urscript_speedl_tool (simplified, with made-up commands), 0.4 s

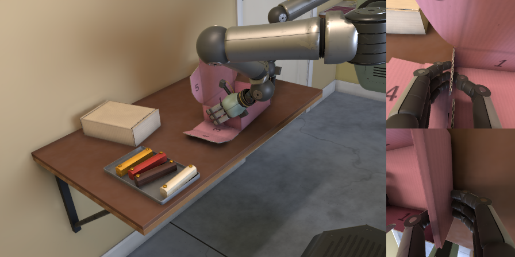R 216 671 1399, -22 95 -22, 53 30 79, 9, tips 0 -18 143, 23 8 144, 0 8 144, -23 8 144. L 22 657 1247, -67 58 46, 56 0 83, 0, tips 0 9 144, 23 -6 146, 0 -6 146, -23 -6 146. Base. Camera 695, -4 49 87, 100 8 0

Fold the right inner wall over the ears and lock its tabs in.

right: speedl(in_tool([0.001, 0.001, 0.001, 0.00, 0.00, 0.00]), a=5)
right: rq_move(255)
right: set_thumb([0.000, 0.000, 0.000])
right: set_index([0.000, 0.000, 0.000])
right: set_middle([0.000, 0.000, 0.000])
right: set_ring([0.000, 0.000, 0.000])
left: speedl(in_tool([0.029, 0.000, -0.035, -0.05, -0.15, -0.03]), a=5)
left: rq_move(255)
left: set_thumb([0.000, 0.038, 0.014])
left: set_index([0.000, -0.023, 0.007])
left: set_middle([0.000, -0.020, 0.008])
left: set_ring([0.000, -0.023, 0.008])
set_base([0.000, 0.000, 0.000])
